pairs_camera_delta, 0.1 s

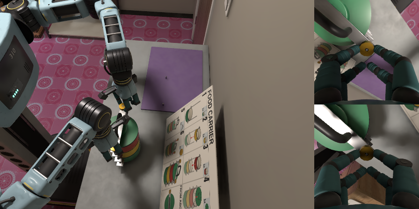R -155 146 763, 0 55 83, 61 66 -44, 21, tips 18 -18 131, 19 19 131, -19 8 128, -19 -7 127. L -110 -6 864, -1 55 83, -61 -66 43, 21, tips 19 19 131, 19 -19 131, -19 -9 128, -19 8 128. Base. Camera 916, 0 -55 -83

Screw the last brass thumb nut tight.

R: position x=+2 y=+1 z=-1 rotation rx=+0.1 ry=-4.2 rz=-6.2 grip=+2 thumb thumb_x=+0 thumb_y=-2 thumb_z=+0 index index_x=+0 index_y=+2 index_z=+0 middle middle_x=+0 middle_y=+2 middle_z=-1 ring ring_x=+0 ring_y=-2 ring_z=+0 | L: position x=-2 y=-1 z=+1 rotation rx=+0.1 ry=-4.2 rz=-6.2 grip=+2 thumb thumb_x=+0 thumb_y=+2 thumb_z=+0 index index_x=+0 index_y=-2 index_z=+0 middle middle_x=+0 middle_y=-2 middle_z=+0 ring ring_x=+0 ring_y=+2 ring_z=+0 | base forward=+0 left=+0 turn_left=+0.0
